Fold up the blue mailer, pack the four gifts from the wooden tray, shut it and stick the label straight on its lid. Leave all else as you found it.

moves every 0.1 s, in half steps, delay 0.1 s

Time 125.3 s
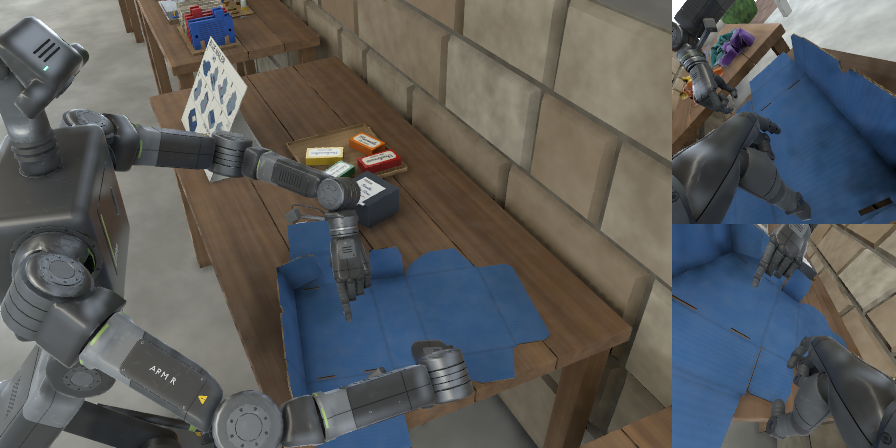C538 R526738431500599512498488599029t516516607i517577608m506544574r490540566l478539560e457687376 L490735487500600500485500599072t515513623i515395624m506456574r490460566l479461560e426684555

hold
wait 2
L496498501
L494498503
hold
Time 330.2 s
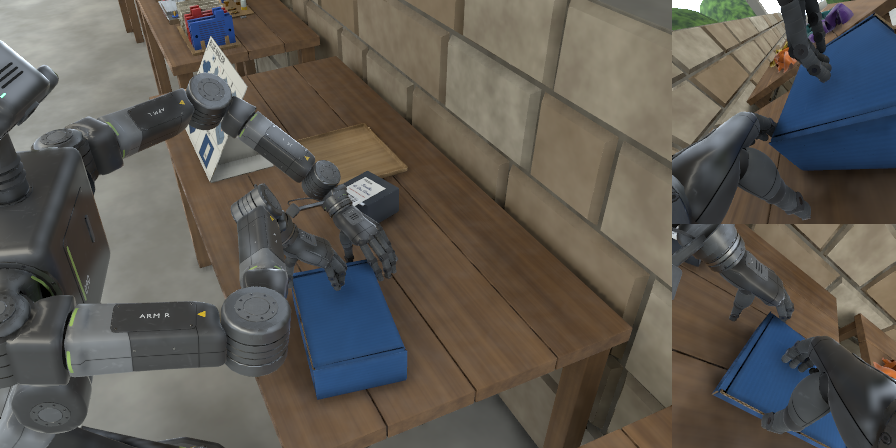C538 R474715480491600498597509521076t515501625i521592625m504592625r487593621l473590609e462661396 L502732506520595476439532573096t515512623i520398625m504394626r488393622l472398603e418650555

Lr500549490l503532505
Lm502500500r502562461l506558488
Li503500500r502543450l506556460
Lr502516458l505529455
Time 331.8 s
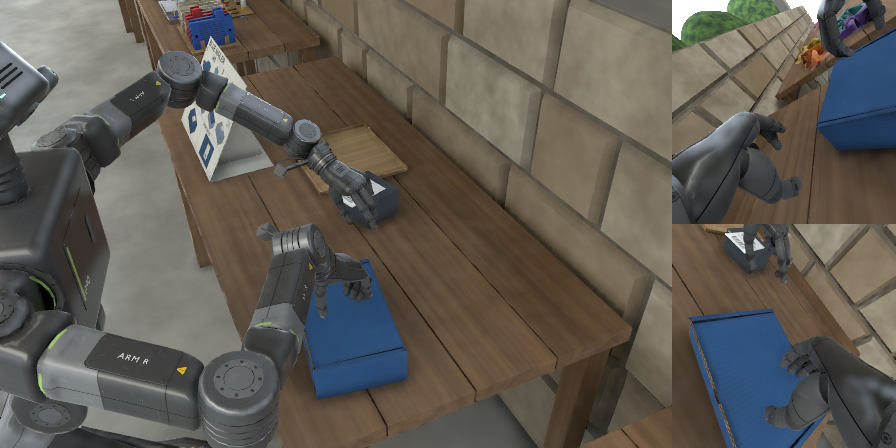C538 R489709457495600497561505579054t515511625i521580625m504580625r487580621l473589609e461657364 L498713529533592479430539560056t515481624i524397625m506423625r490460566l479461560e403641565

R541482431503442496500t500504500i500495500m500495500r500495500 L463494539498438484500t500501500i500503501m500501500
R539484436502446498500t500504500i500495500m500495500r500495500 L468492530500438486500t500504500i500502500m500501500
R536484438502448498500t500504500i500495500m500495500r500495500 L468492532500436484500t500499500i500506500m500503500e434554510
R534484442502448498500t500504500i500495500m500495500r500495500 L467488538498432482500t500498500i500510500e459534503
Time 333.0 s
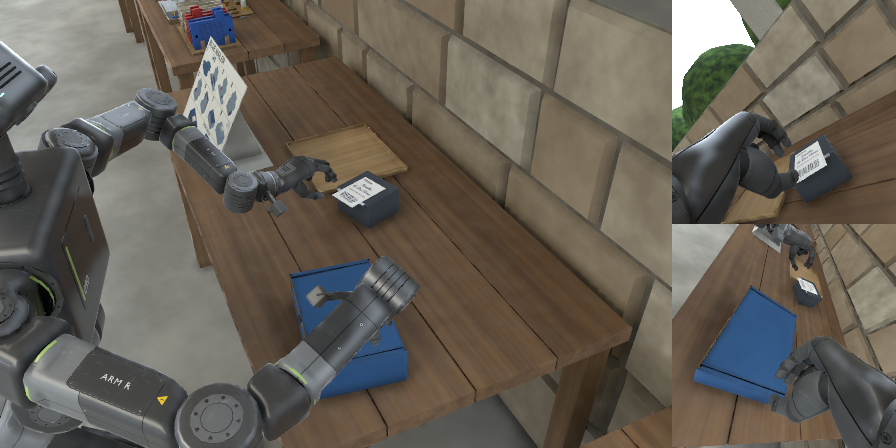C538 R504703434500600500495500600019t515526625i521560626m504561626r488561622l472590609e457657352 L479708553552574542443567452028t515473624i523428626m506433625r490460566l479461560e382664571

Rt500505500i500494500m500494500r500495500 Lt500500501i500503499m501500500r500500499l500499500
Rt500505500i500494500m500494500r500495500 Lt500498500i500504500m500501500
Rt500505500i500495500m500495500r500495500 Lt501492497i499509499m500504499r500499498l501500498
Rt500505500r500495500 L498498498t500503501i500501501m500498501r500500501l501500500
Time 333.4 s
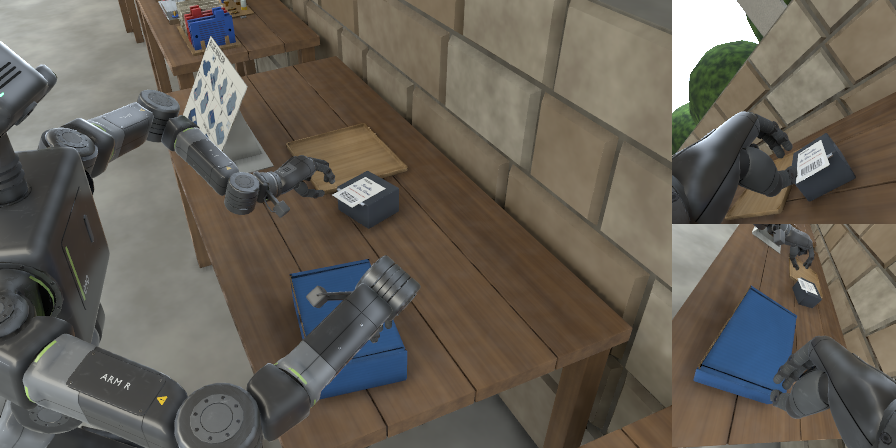C538 R504703434500600500495500600006t515532625i521553626m504553626r488555622l472590609e457657352 L479708554551574543444567451019t515469624i523434625m506436625r490460565l478460560e383665571

Rt499505499r500497500 L498500498
Rt499505500 L500510500505500495500t499509502i501496501e508504497
Rt500504500 L502522500509500489500
Rt500504500 L504532503514498486500
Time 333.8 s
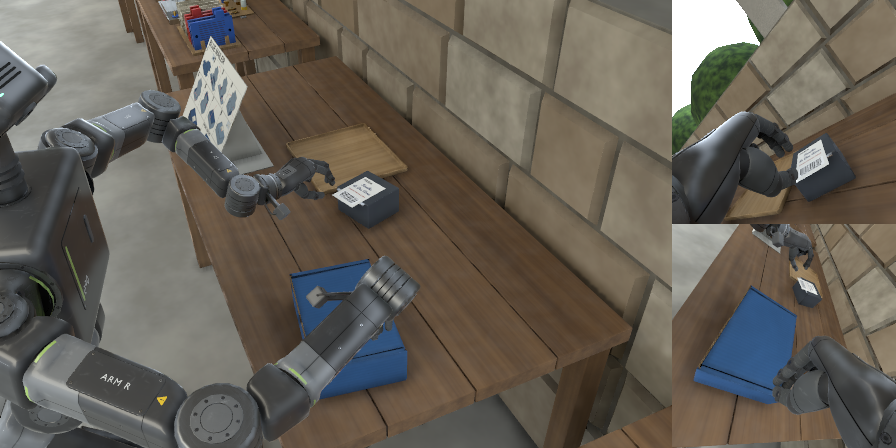C538 R504703434500600500495500600000t515538624i521551626m504551626r488551622l472590609e457658352 L479710554553572545445569453023t515472624i524434626m506434626r490460566l479461559e384665570

Rt500504500 L503538504514498484500
Rt501509497i500494498m500497499 L502538502516500482500
Rt502517493i499490496m501495497 L502538502516500482500
Rt502520491i499488495m501495497l500499500 L503538504514500484500
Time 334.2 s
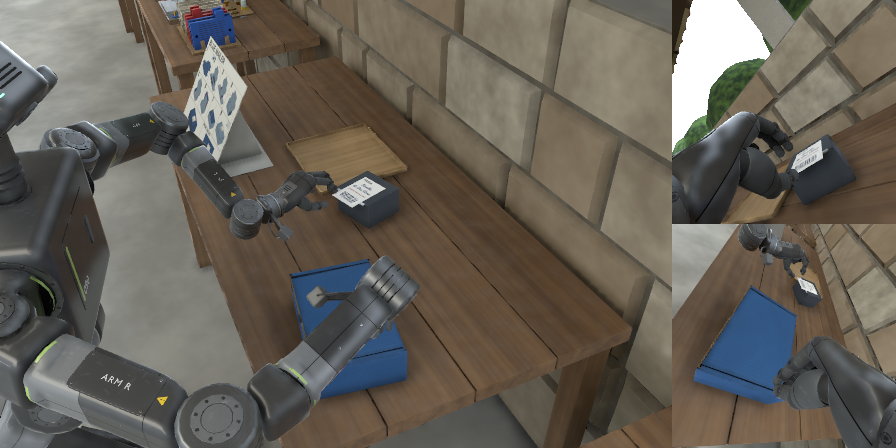C538 R504703434500600500495500600000t515542624i521551626m504550625r488551622l472590609e457658352 L480717555560560552454580461024t515473624i524434626m506434626r490460566l479460559e387672568

Rt502516494i499490496 L507536507514500484500
Rt502509497i499493497m500498499 L514528514512500487500
Rt501500499i500498499m499500500l500499500 L522520519509500491500e522516485
Rt500500499 L527510524505500495500e522506489
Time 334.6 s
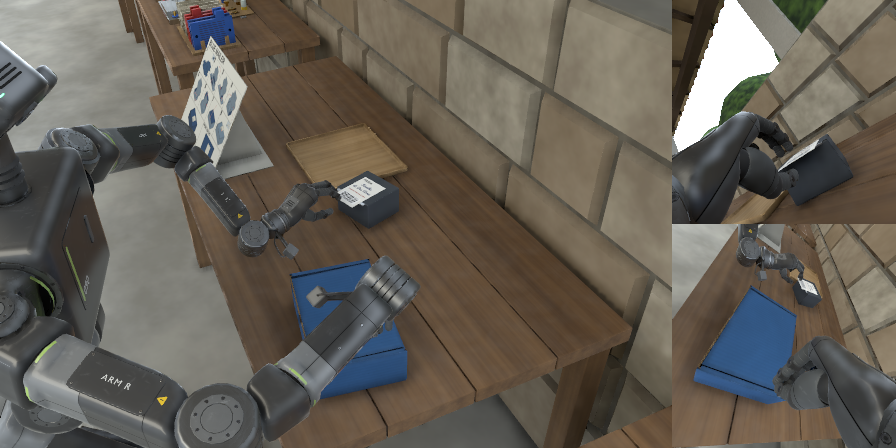C538 R504703434500600500495500600000t515543624i521551626m504549625r488551622l472589609e457658352 L483724558566549557463587468024t515473624i524434626m506434626r490460566l479460559e390679564

L529502524
Rl500499500 L527498524
L523496521
L514496514
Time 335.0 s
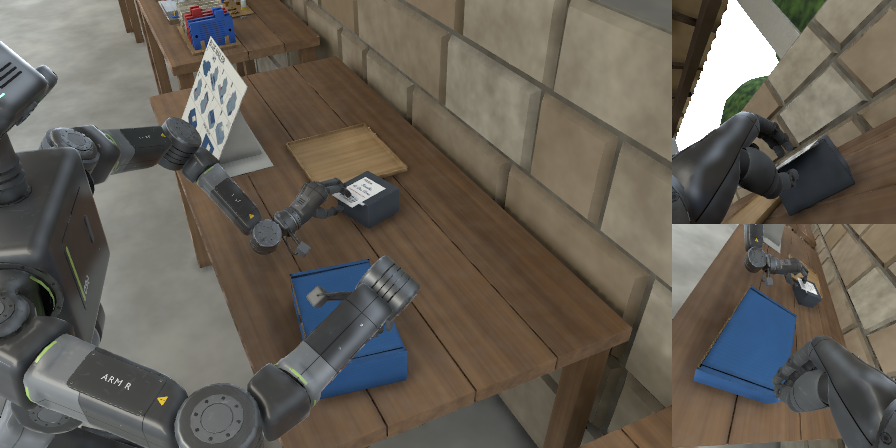C538 R504703434500600500495500600000t514541623i522551626m504549625r488551622l472587609e457658352 L489725563567547558464588469024t515473624i524434626m506434626r490460566l479460559e394679562

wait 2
L498498498
hold
Lt500495500i500506500m500506500
hold
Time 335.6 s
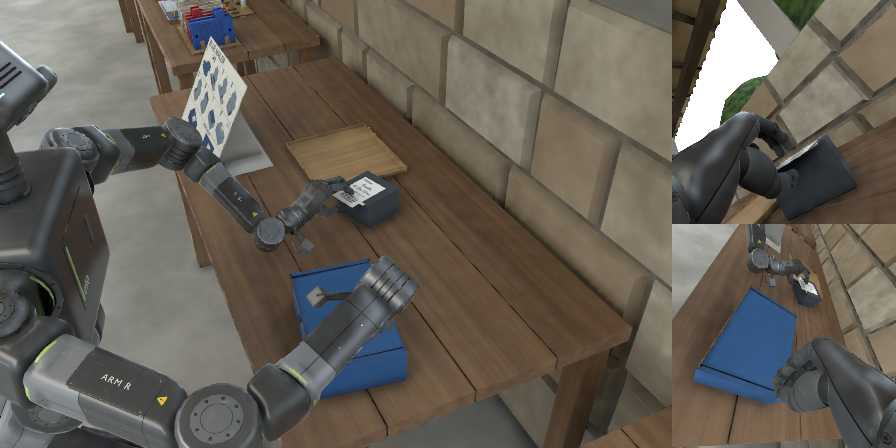C538 R504703434500600500495500600000t514541623i522551626m504549625r488551622l472587609e457658352 L491725564567547558464588469024t515473624i524434626m506434626r490460566l479460559e394679562

Lt500495500i500506500m500506500
Rt501503500i499497499 Lt500496500i500506500m500506500
Lt500496500i500506500m500506500
Lt500496500i500506499m500506499
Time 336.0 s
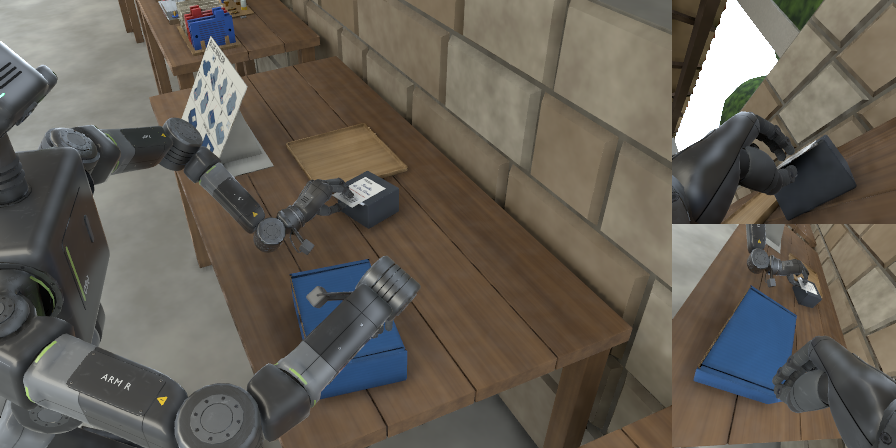C538 R504703434500600500495500600000t515541623i522551626m504549625r488551622l472587609e457658352 L491725564567547558464588469011t515467624i524441626m506441626r490460566l479460559e394679562

Lt500496500i500507499m500506499
Lt500496500m500502500
Lt500496500i499500500
Lt500496499i499501499m500502499
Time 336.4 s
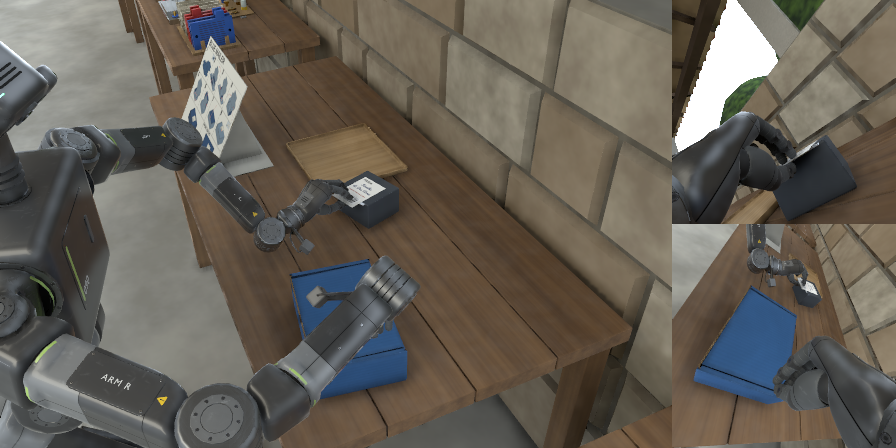C538 R504703434500600500495500600000t515542624i521551626m504549625r488551622l472587609e457658352 L491725564567547558464588469002t515464625i525447626m507446626r490460566l479460559e394679562

Lt501492497i498504498m499505497r500500498l500500498
Lt501490496i498507497m499507496r500500497
Lr500500497l500500497
Lr500500497
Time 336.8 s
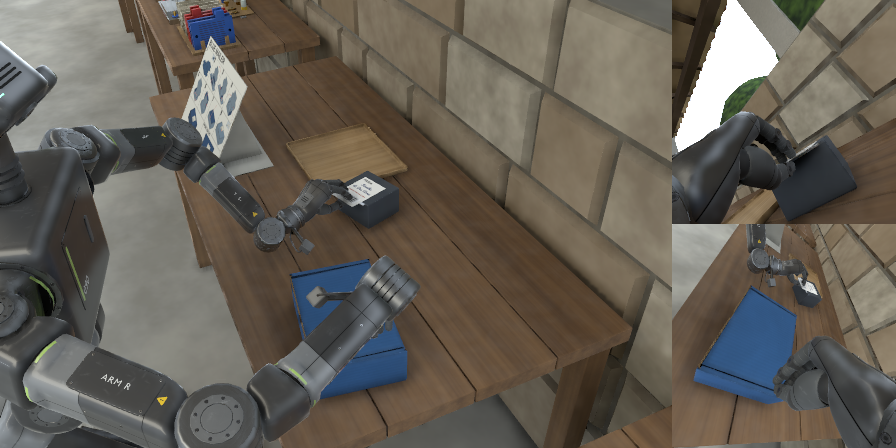C538 R504703434500600500495500600000t515542624i521551626m504549625r488551622l472587609e457658352 L491725564567547558465588469000t515461624i523447625m506446626r490460564l479460558e394679562

Li499506498r500500497l501500498
Ri500497499 Lr500500497l501499498
Lm500507497r500500497l501499498
Ll500500498
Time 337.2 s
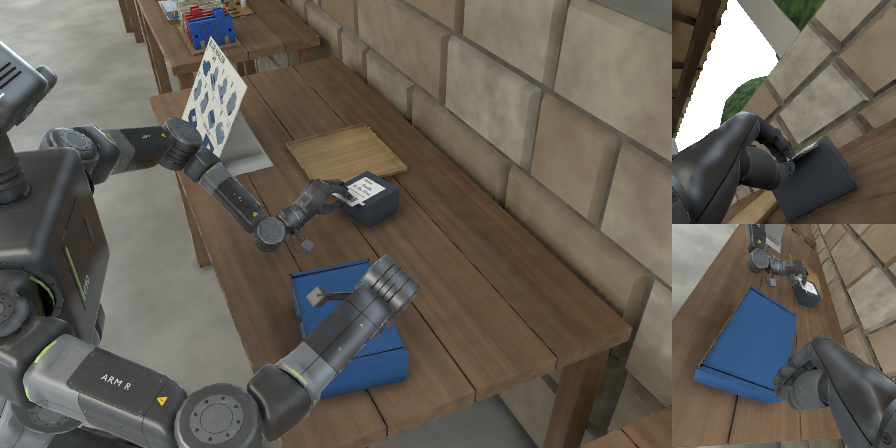C538 R504703434500600500495500600000t515542624i521551626m504549625r488551622l472587609e457658352 L491725564567547558465588469000t515460623i524447625m506446625r490460561l479460555e394679562

L496494497r500499497l500500498
L493484493
L489472491l500499498
L486464486
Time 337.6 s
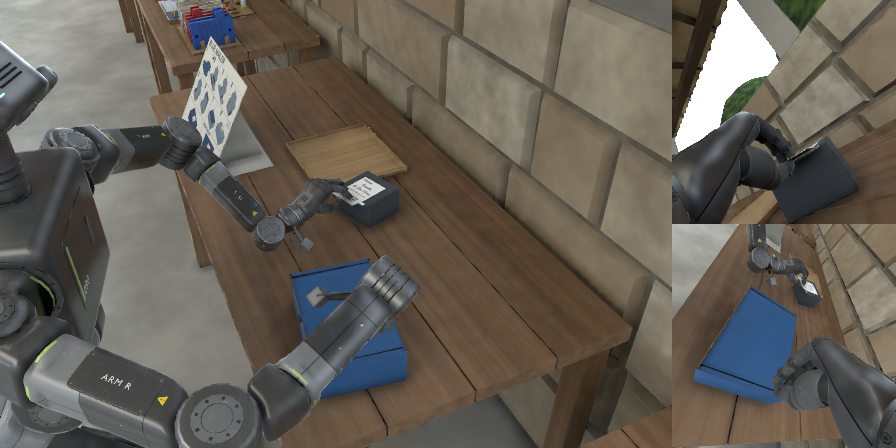C538 R504703434500600500495500600000t515542624i522551626m504550625r488551622l472587609e457658352 L491724564567547558465588469000t515460624i524448625m507448625r490459558l479460553e394679562

L482454486r499499499
L480448481
L477440479e486472516
L471428474r500498499l500499499e484466518
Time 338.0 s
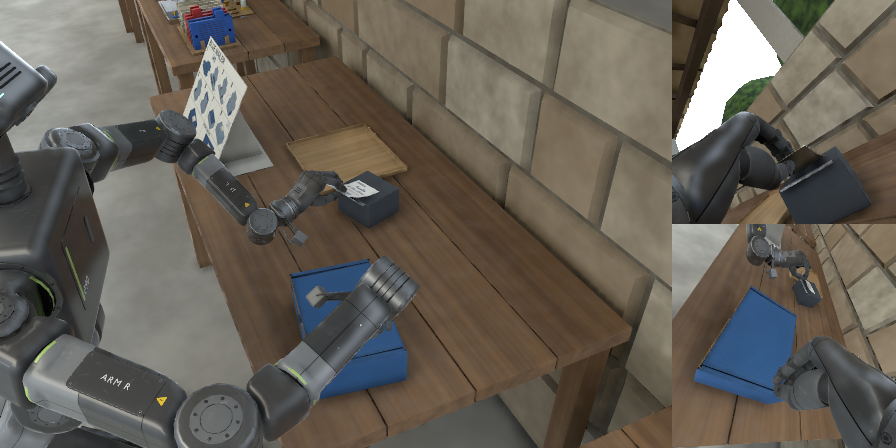C538 R504703434500600500495500600000t515542624i522551626m504550625r488551622l472587609e457657352 L487716561567547558464588469000t515460623i523448625m507449625r490459557l478459551e391675565

L469426474
L473434476
L480456483
L491476491
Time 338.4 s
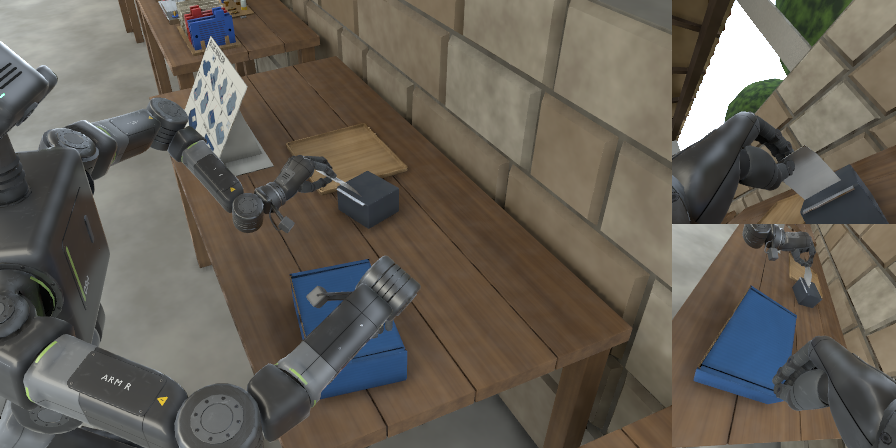C538 R504703434500600500495500600000t515542624i522551626m504550625r488551622l472587609e457658352 L482702556567547558464588469000t515460623i523448625m507449625r490457556l478458551e387669569

hold
hold
hold
R510500517 L499498474500504498500
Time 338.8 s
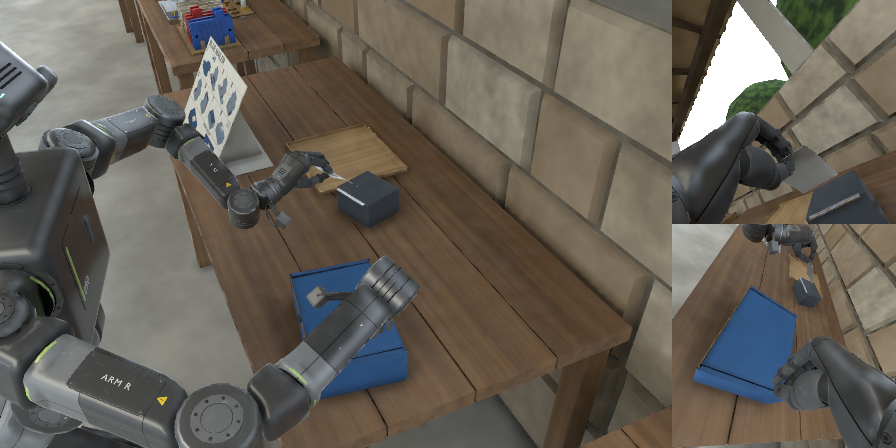C538 R504703434500600500495500600000t515542624i522551626m504550625r488551622l472587609e457658352 L481699555567547558464588469000t515460623i523448625m507449625r490457556l478458551e386668569

R525500540 L501496446500508498500
R540502562l500499500 L503494414500512500500e535518482
R549502573 L506494390500516500500e548522476
R542502566 L506492374500518500500e557528467
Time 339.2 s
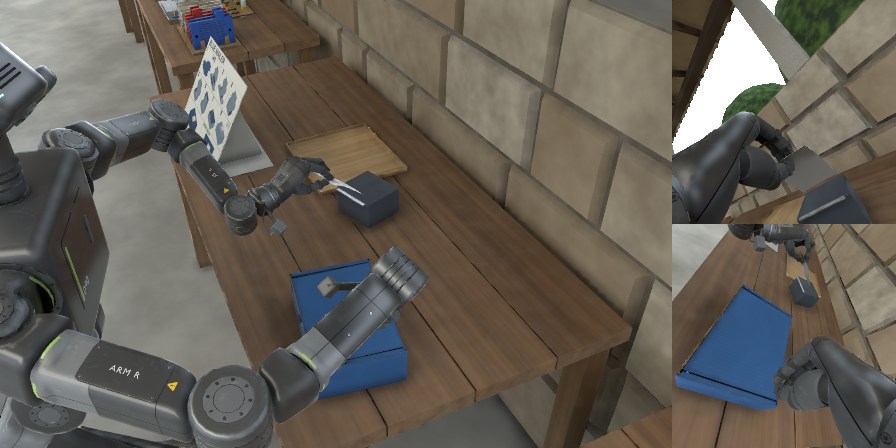C538 R509703441499600500495500600000t515542624i522551626m504550625r488551622l472587609e460658362 L481699545570547554463588471000t515460623i523448625m507449625r490457556l478458551e389671567

R530502548 L508492364500520500500t499493498e562534460
R515498524 L506490362502522500500e563536454
R505498507 L506492360502522500500e566536446
L506492362500520500500e567534438
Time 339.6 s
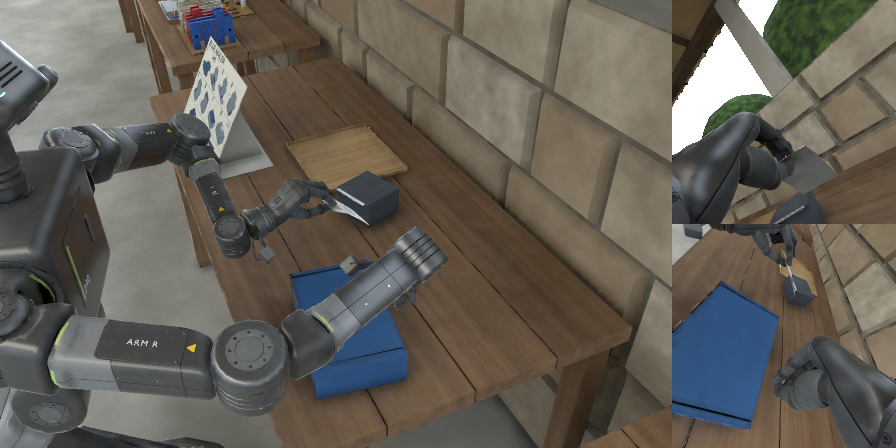C538 R516704452499600500495500600000t515542624i522551626m504550625r488551622l472586609e463657377 L483698518576547544459588477000t515460624i523449625m507449625r490457556l478458551e402677559

L508490362500520500500e567530432
L509492366500520500500e556536427
L510492364500522500500e544546423
L507494372500520500500e538540422
